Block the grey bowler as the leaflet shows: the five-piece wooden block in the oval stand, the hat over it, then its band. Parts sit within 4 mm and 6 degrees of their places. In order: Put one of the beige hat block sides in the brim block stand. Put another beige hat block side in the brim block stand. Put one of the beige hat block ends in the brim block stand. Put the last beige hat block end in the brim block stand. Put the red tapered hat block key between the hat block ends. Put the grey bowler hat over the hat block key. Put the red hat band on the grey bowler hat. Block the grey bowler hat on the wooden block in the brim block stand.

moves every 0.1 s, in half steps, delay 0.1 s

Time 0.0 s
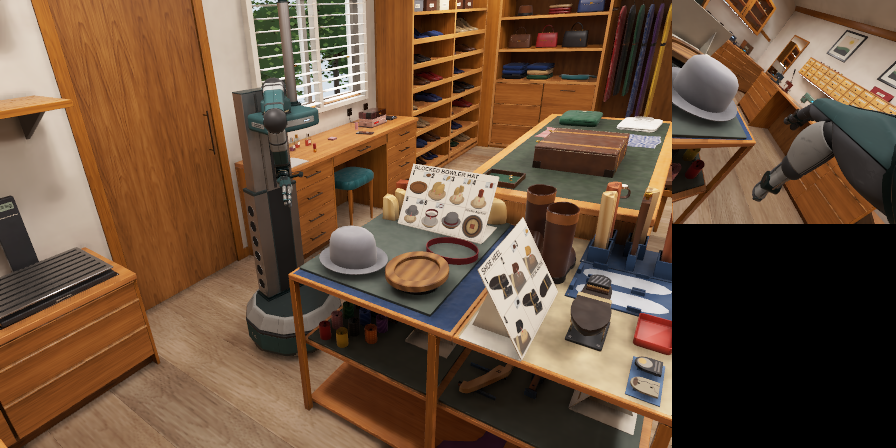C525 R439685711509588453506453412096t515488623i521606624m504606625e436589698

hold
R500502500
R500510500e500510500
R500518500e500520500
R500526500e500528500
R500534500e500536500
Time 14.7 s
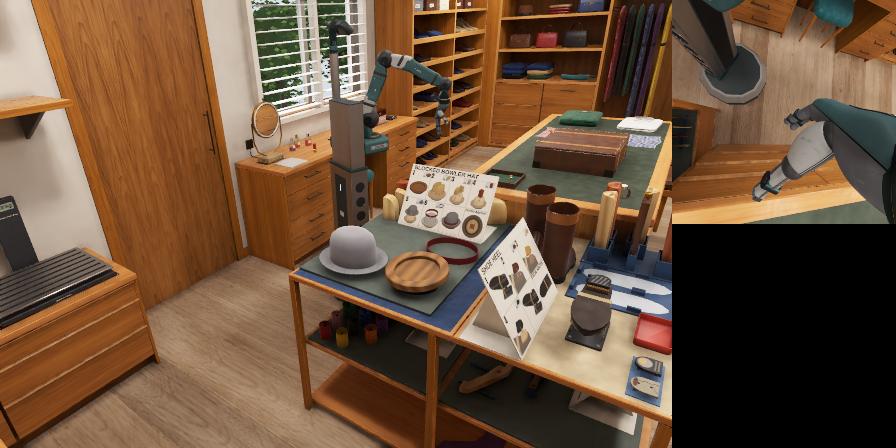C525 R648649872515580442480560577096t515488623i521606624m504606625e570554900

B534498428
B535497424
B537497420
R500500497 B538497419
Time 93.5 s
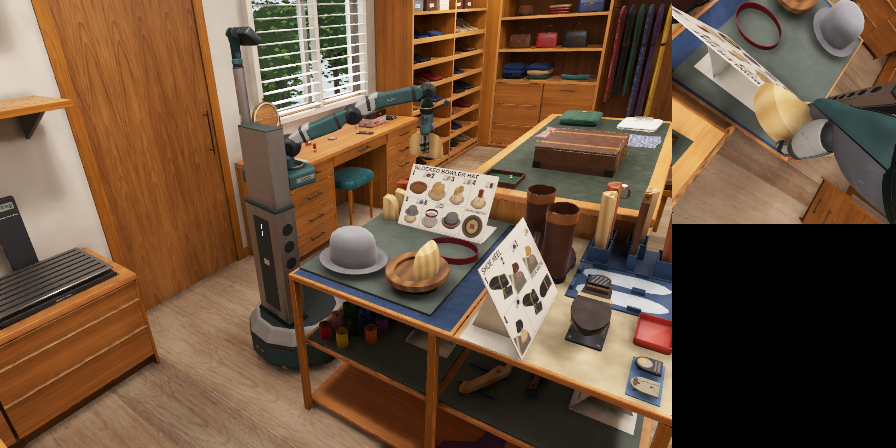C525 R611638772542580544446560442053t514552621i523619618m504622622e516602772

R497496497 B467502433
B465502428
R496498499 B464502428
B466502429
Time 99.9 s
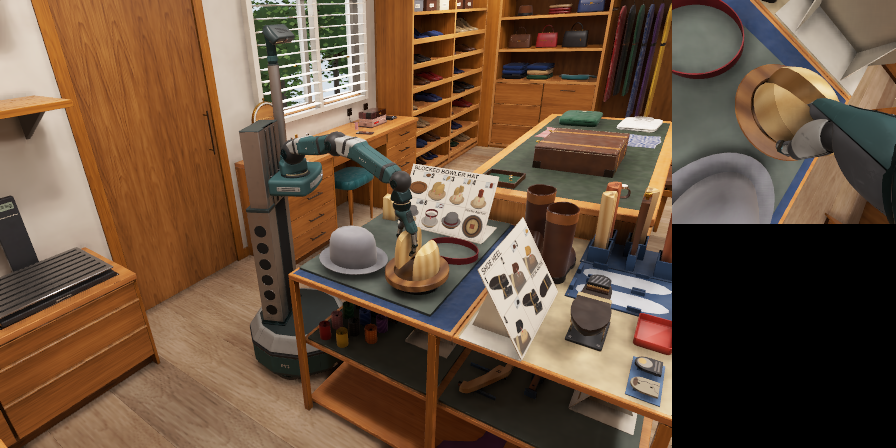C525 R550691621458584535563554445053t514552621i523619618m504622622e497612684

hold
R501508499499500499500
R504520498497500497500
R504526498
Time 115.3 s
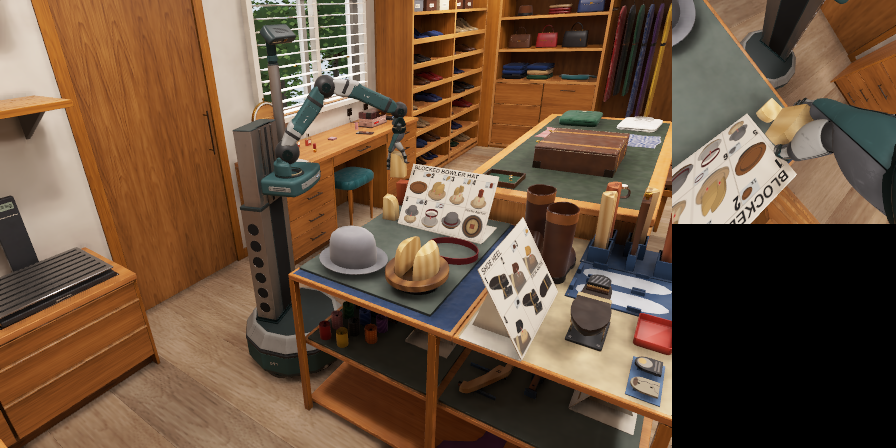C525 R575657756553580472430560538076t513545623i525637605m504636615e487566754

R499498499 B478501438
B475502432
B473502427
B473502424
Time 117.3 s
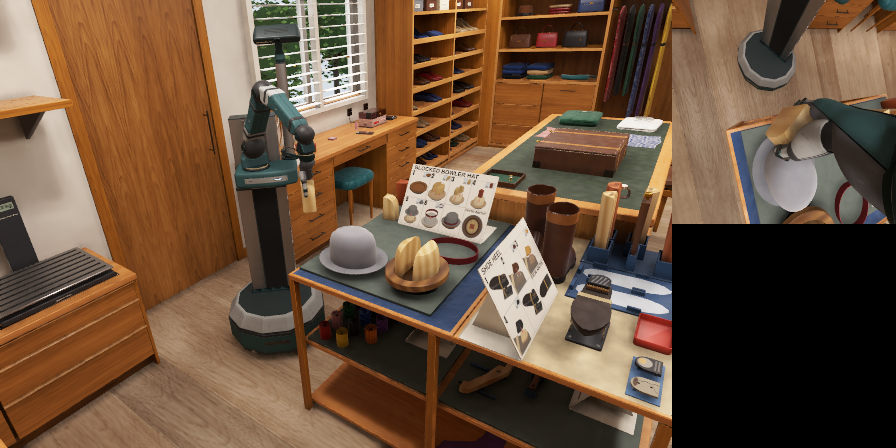C525 R460657663498580440503560580076t513545623i525637605m504636615e420565741

B488501466
B491501473
B494501481
R501498501 B496501488
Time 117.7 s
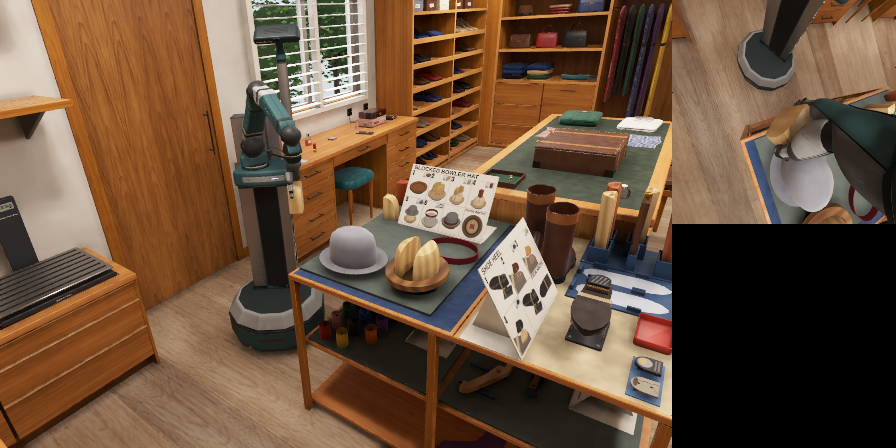C525 R448657662493580440510560579076t513545623i525637605m504636615e414566743

R503498503 B500501494
B507501495
B516501490
B525500481
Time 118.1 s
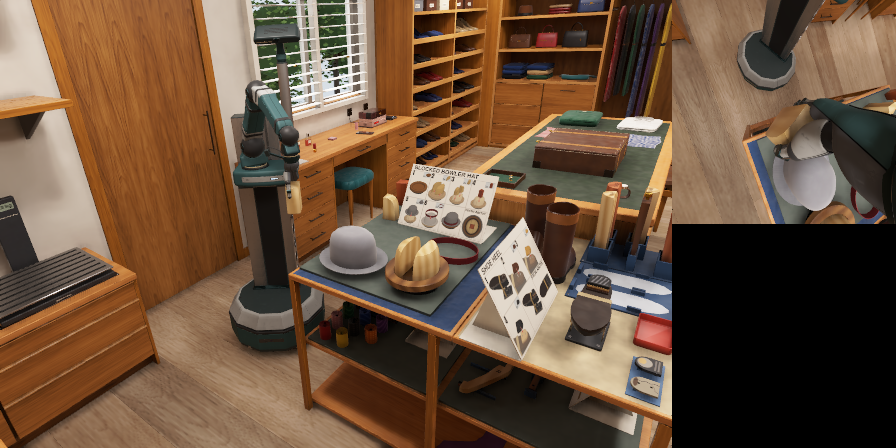C525 R447656661492580440511561579076t513545623i525637605m504637615e413566743

B534500473
R497500497 B542499468
R497500497 B549499464
B556498460
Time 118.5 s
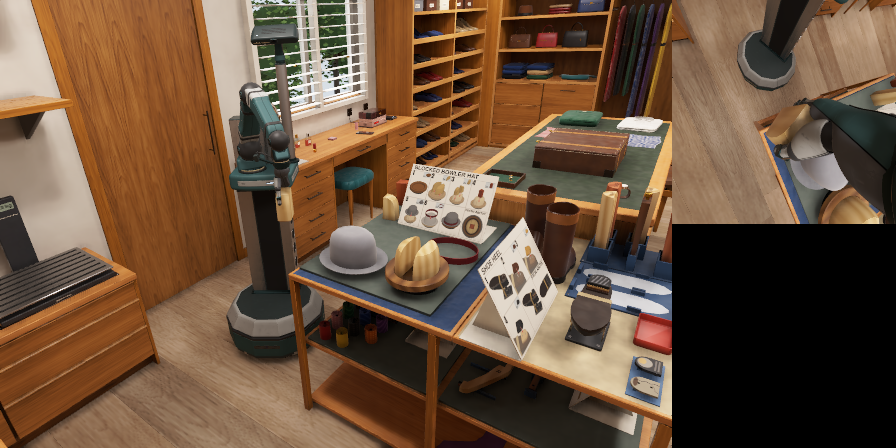C525 R437657642488580441516561578076t513545623i525637605m504637615e410566728

B562497457
B566497455
B569496455
B570496455
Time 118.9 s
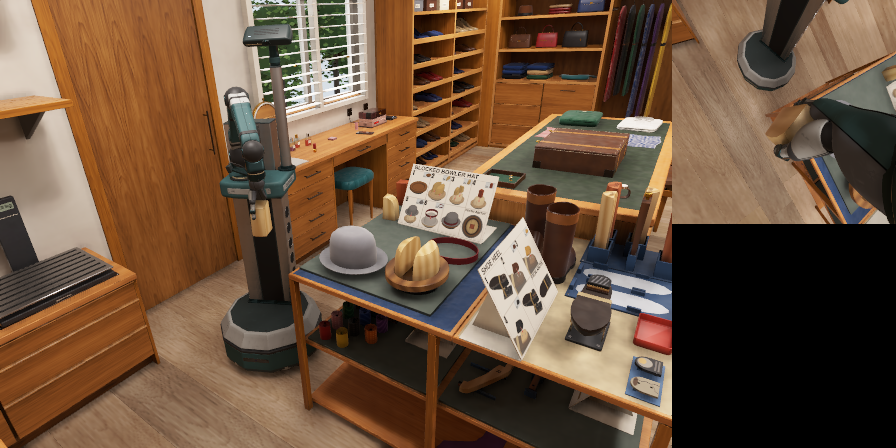C525 R416657611481580443525560576076t513545623i525637605m504637615e399566701

B571496456
B570496458
B568496459
B565496462
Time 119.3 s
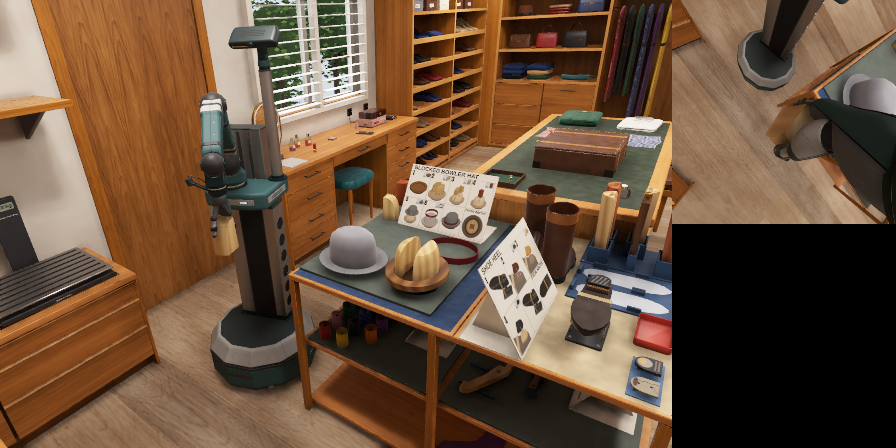C525 R388657579474580446535560572076t513545623i525637605m504636615e384566671

B561497466
B555497470
B548498473
B541498478
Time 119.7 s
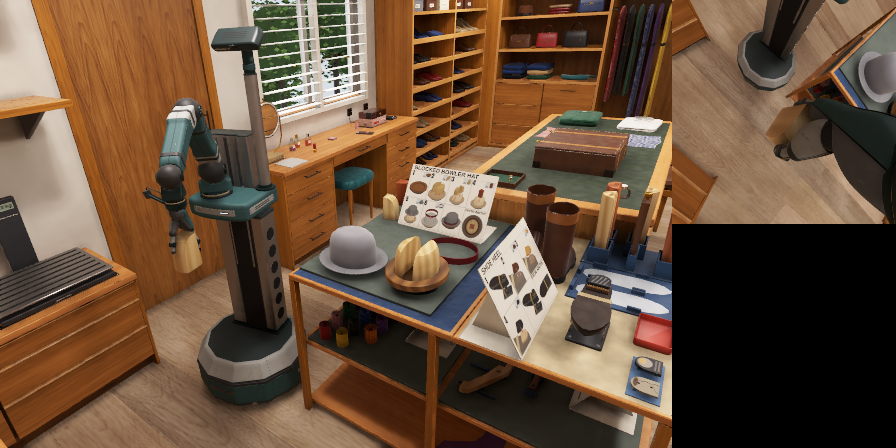C525 R362657555468580449542560568076t513545623i525637605m504636615e367566646

B533498483
R503498503 B524499487
B514499494
hold
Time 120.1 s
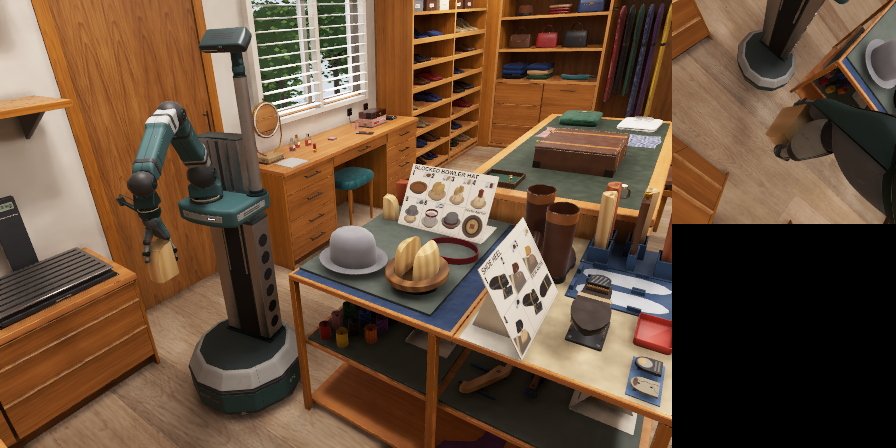C525 R349657544466580450546560566076t513545623i525637605m504636615e357566633

hold
hold
hold
hold
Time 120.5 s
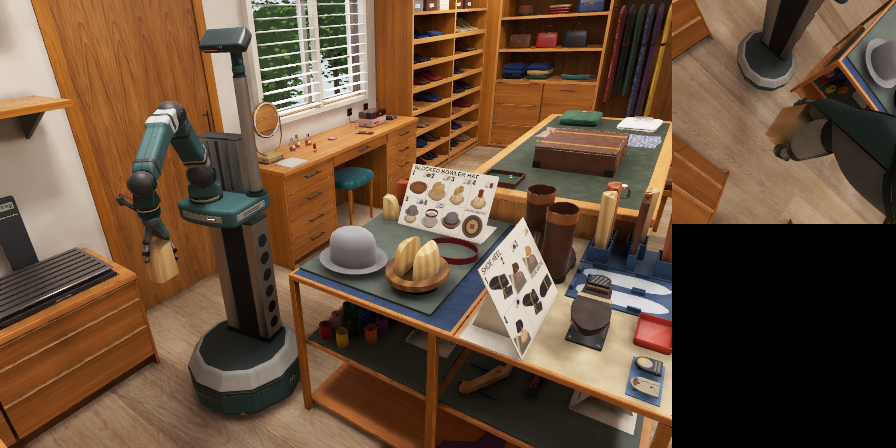C525 R349657544466580450545560565076t513545623i525637605m504637615e356566632

hold
hold
hold
B500500500
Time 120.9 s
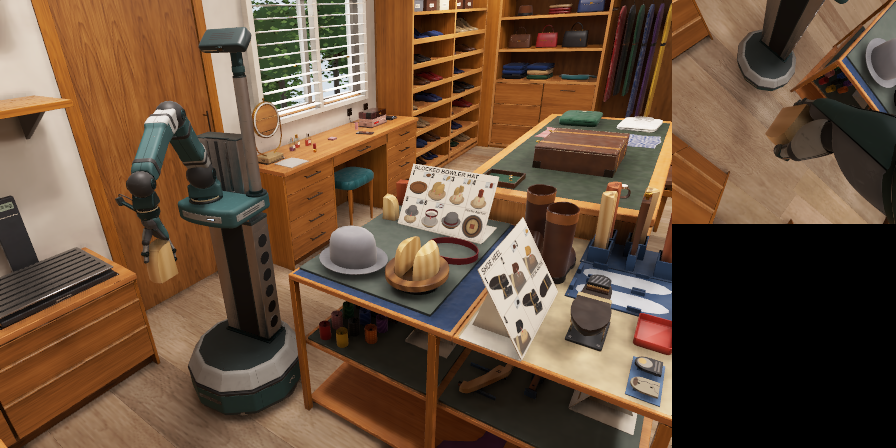C525 R348657544466580450546560565076t513545623i525637605m504636615e356566632

B501500502
B505500507
B510500514
B514500522
R501500499 B519501530
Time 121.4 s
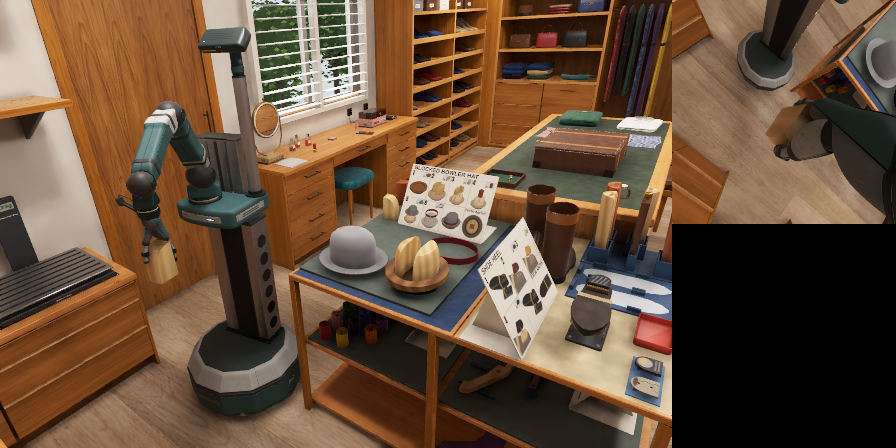C525 R350657542466580450545560566076t513545623i525637605m504637615e356566630

B524501537
B529501543
B533502549
B537502556
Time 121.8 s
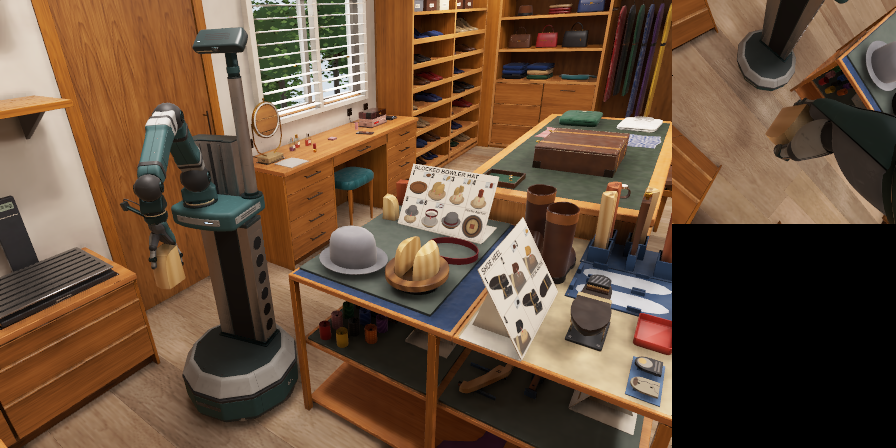C525 R358657535470580447540560569076t513545623i525637605m504636615e358566621

R503498500 B540503560
B544503565
R501500501 B547504569
B551504573
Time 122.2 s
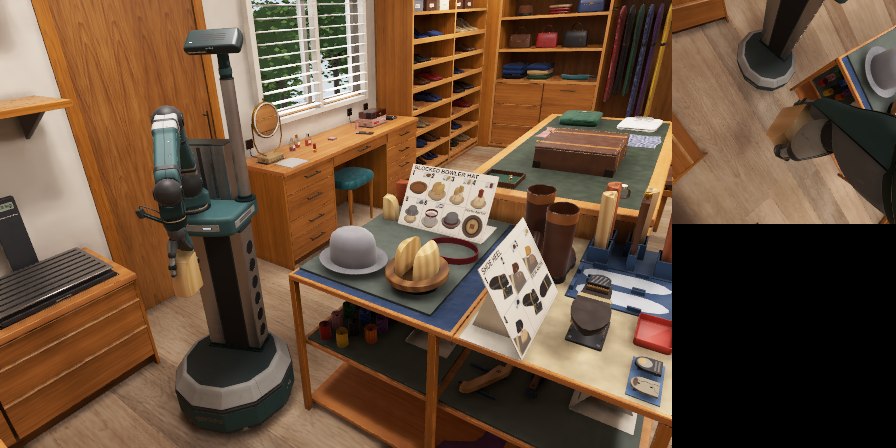C525 R380657519480580443526560575076t513545623i525637605m504637615e363566606

B554505575
B556505577
B558505580
B559505581
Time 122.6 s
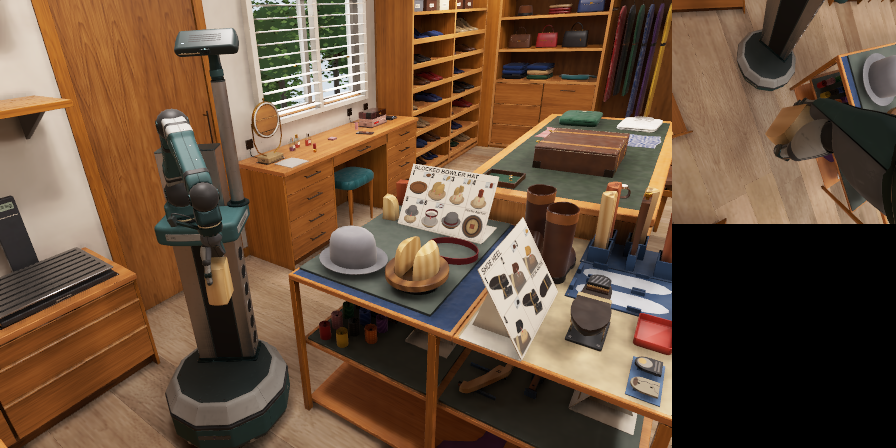C525 R410657507494580440509560579076t513545623i525637605m504636615e375566587

B560506582
R501498501 B561506584
B562506583
B562506582
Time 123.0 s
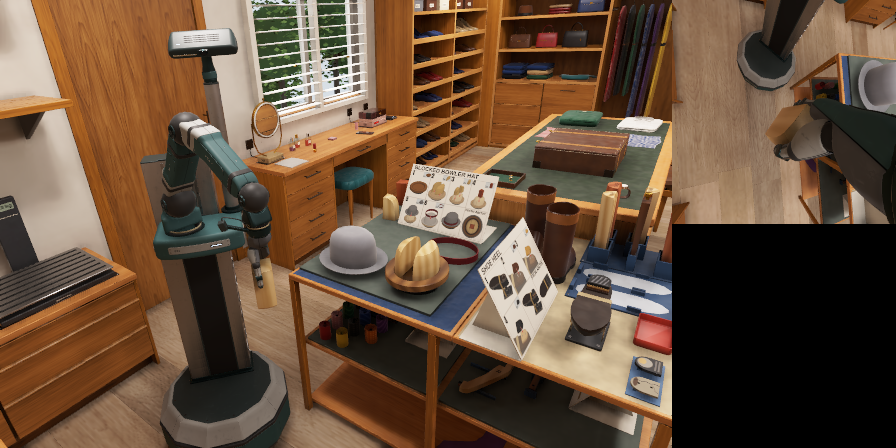C525 R447657501509580440488560579076t513545623i525637605m504637615e392566570

B562506583
B561506582
B559505580
B558505578
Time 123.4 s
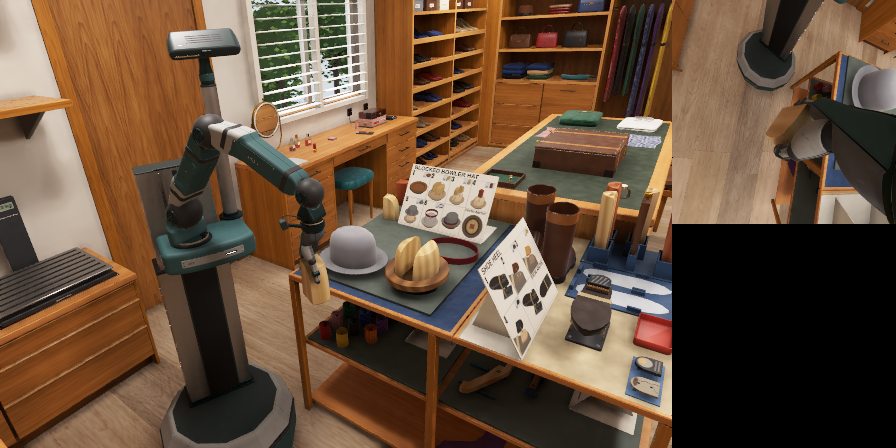C525 R484657503524580445469560573076t513545623i525637605m504636615e413566556

B557505577
B555505574
B552504570
B548504565
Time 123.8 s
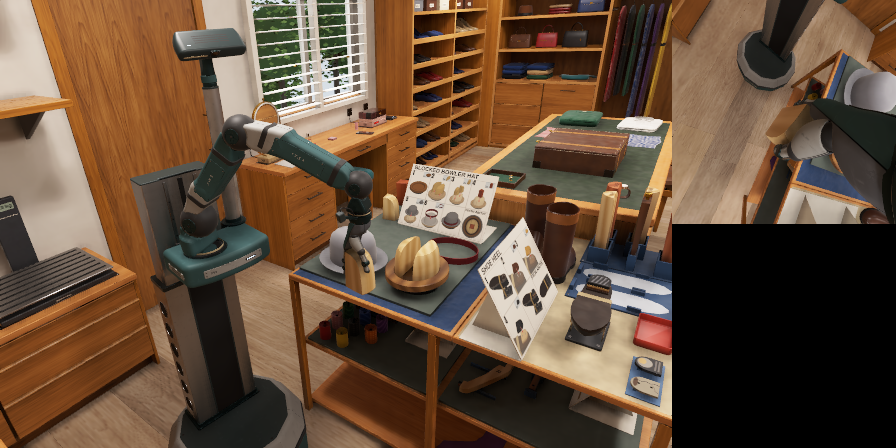C525 R517657514536580452452560564076t513545623i525637605m504636615e436566549

B545504561
B542503555
R499498499 B539503549
B535502544
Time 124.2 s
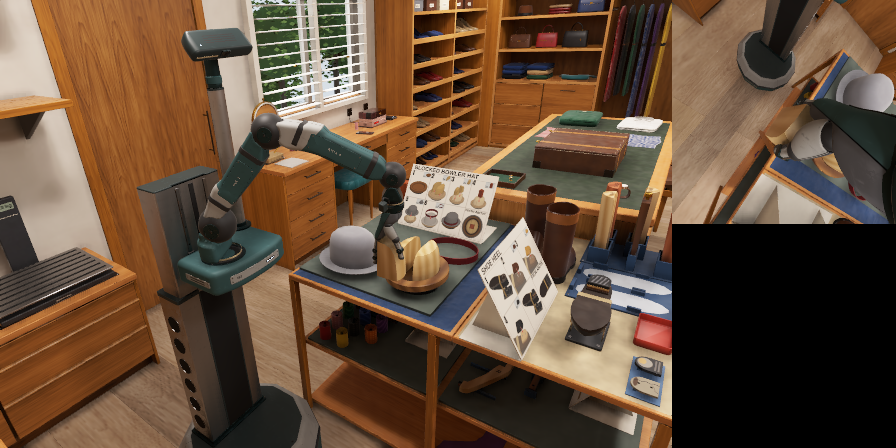C525 R541657530545580460441560553076t513545623i525637605m504636615e455566548

B531502538
B526502531
B521501525
R499498499 B516501517
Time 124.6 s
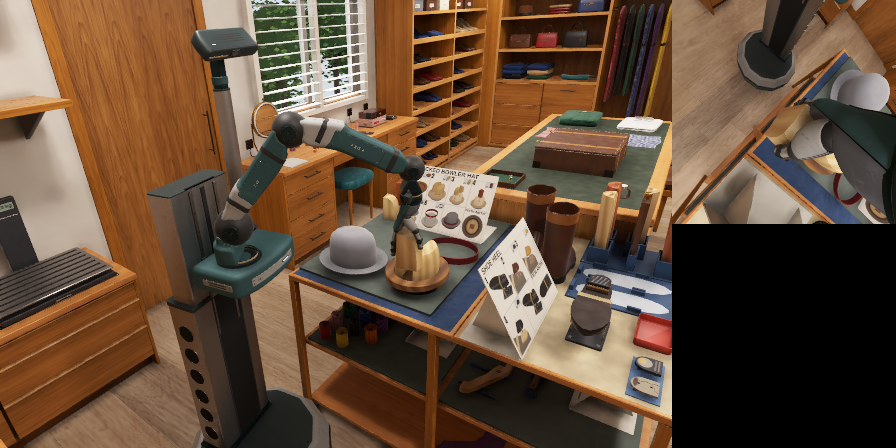C525 R556657542550580466434560545076t513545623i525637605m504636615e468566549

B512501514
R499498499 B508501509
hold
hold
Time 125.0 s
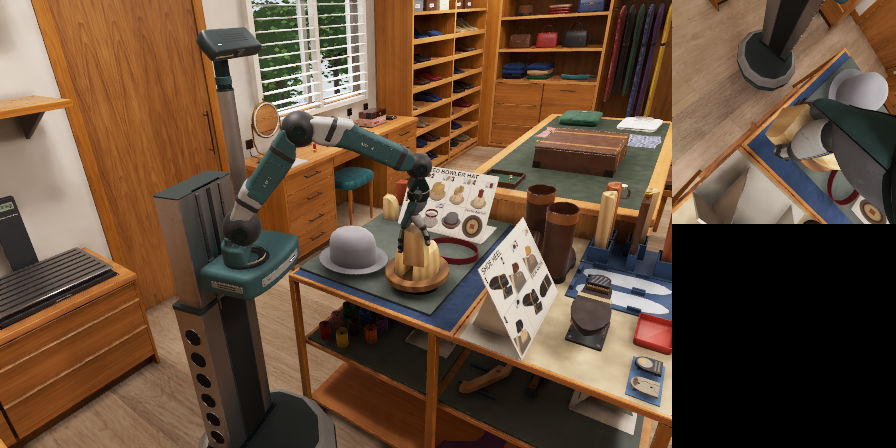C525 R561657546551580468432560542076t513545623i525637605m504637615e473566549

hold
hold
R500500500
hold
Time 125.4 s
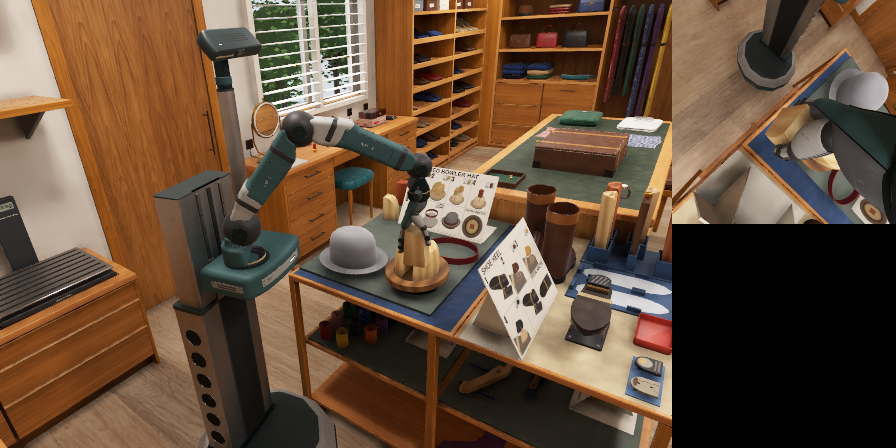C525 R562657546551580468432560542076t513545623i525637605m504637615e473566549

hold
hold
hold
hold
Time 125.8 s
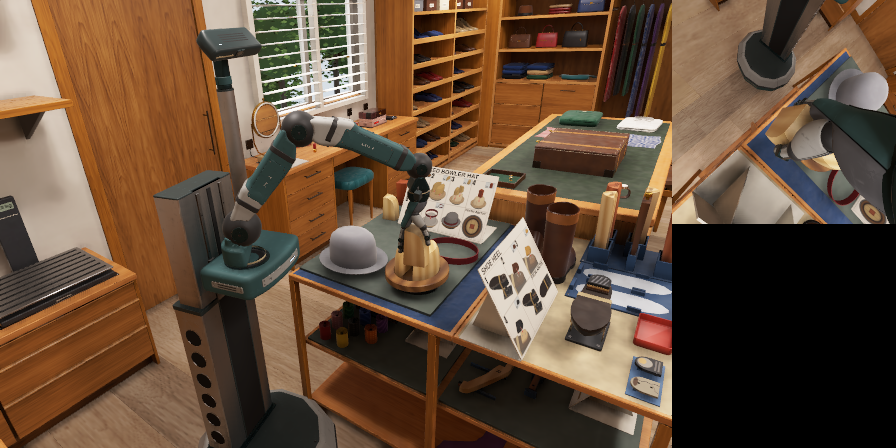C525 R562657546552580469432560542076t513545623i525637605m504637615e473566549

R500500506500510500500 B500500500
R503500514500520500500
R506500522500532500500
R509502528500544500500
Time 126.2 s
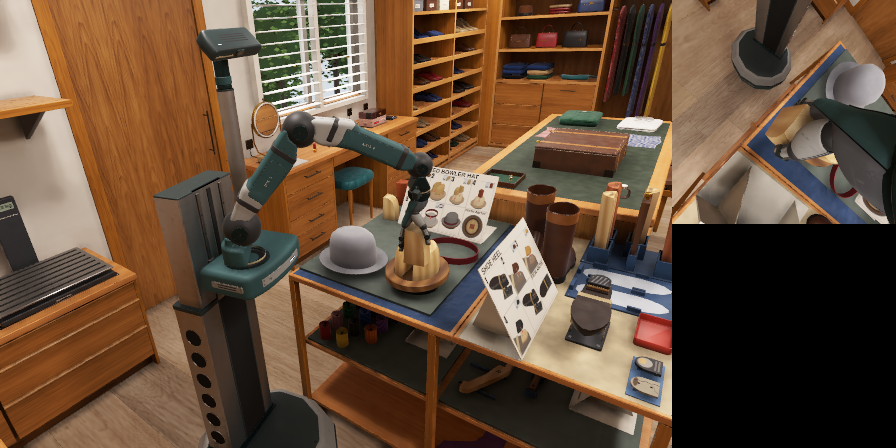C525 R562657548548580464437560548076t513545623i525637605m504637615e474566550

R509504531501552501500
R512502534501556501500
R514502535500558500500
R512504534500560500500
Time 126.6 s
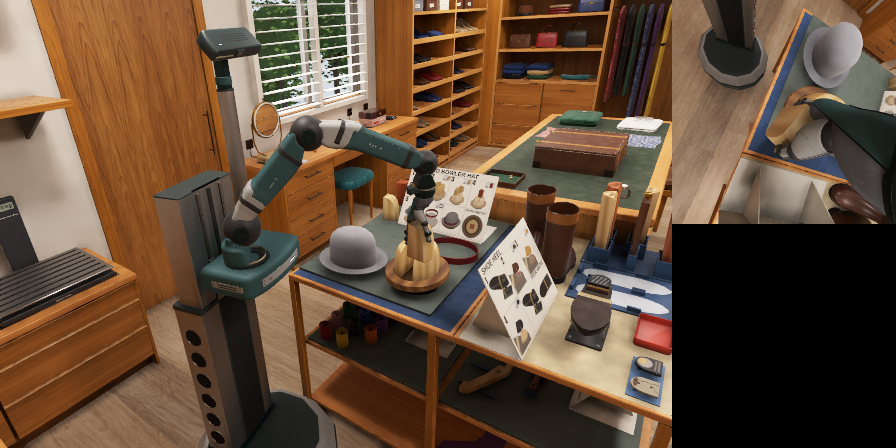C525 R564658554530580448460560569076t513545623i525637605m504636615e479570553

R512504534500560500500
R512502534500558500500
R512502534500558500500
R514502532500558500500
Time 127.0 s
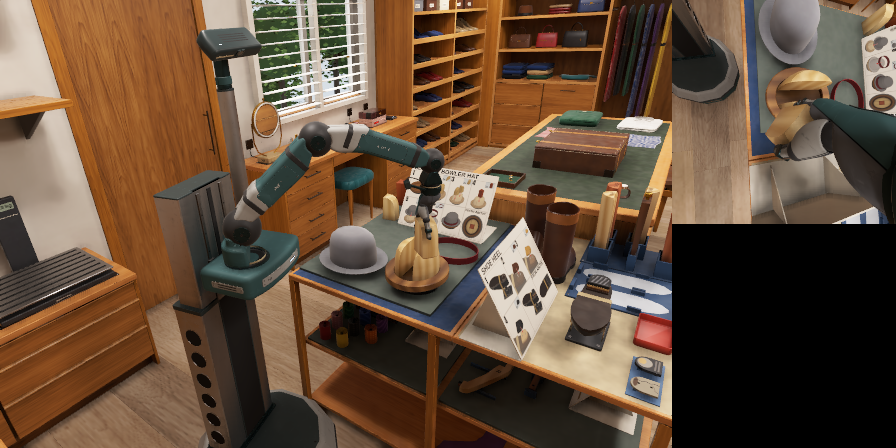C525 R566658561508580440489560579076t513545623i525637605m504637615e484575556

R514504532501558499500
R514504529501558499500
R512502531500558500500
R512502531500560500500
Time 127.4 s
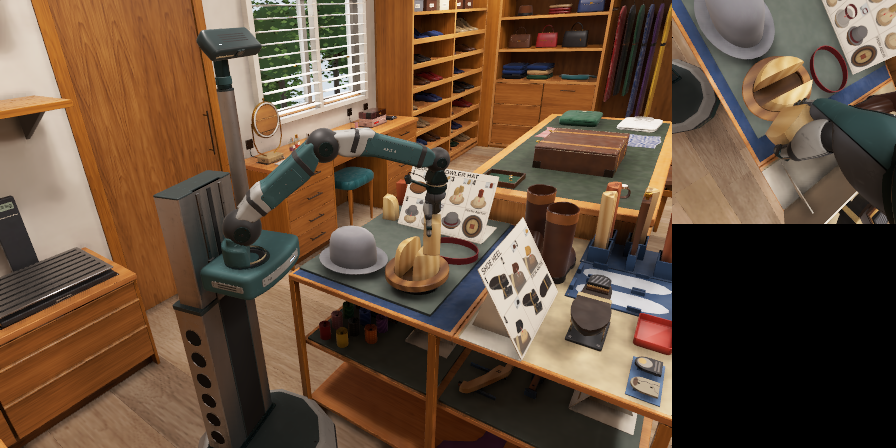C525 R568659568479580443527560575076t513545623i525637605m504636615e489580558

R514504529500560500500
R512504528501558499500
R511502527501558499500
R511502527500558500500
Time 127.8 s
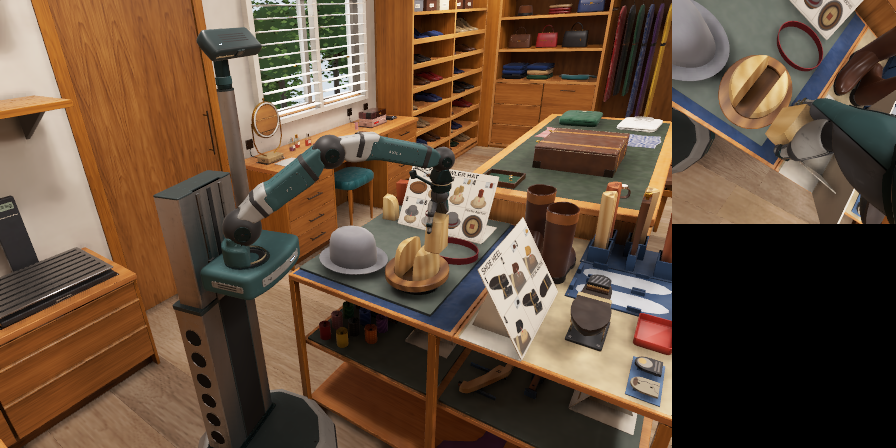C525 R570660575457580458557561556076t513545623i525637605m504637615e492586560

R512502528500558500500
R511504527500558500500
R509502528501560499500
R508502527501560499500
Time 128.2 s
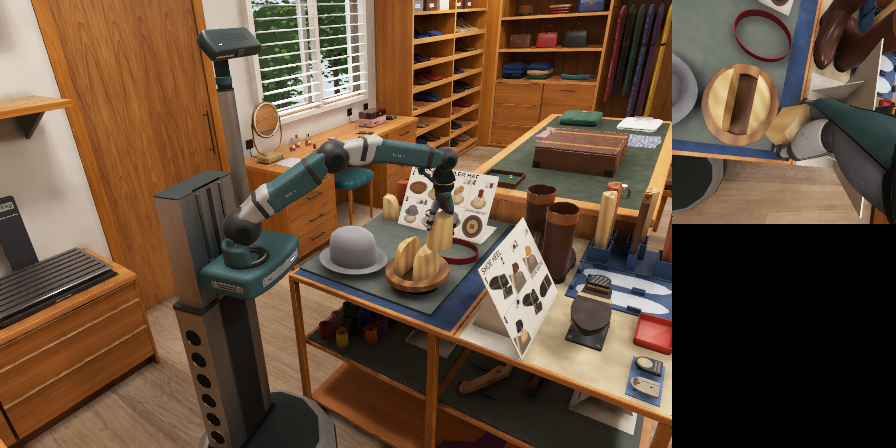C525 R572661582442579480575561526076t513545623i525637605m504637615e495590562

R508502527501558499500
R508504527501558499500
R508504527500558500500
R508502527500558500500
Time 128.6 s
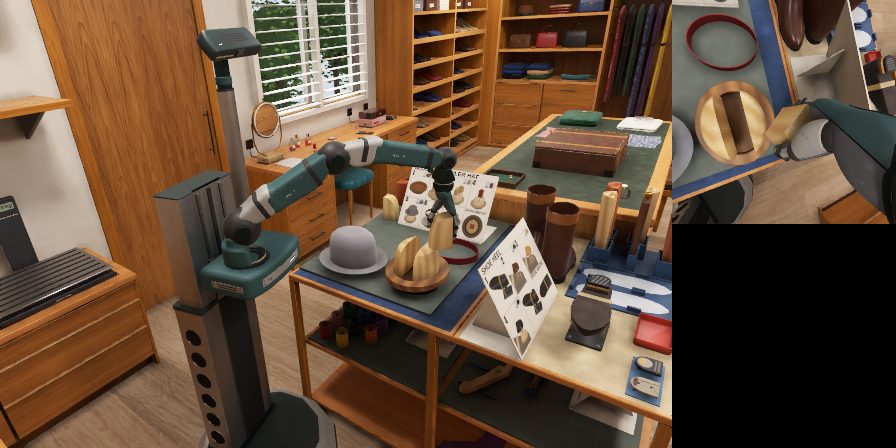C525 R573662589440580506579561492076t513545623i525637605m504637615e496592563

R506502525500558500500
R505502527500558497500
R505502527500560497500
R504502528500560500500
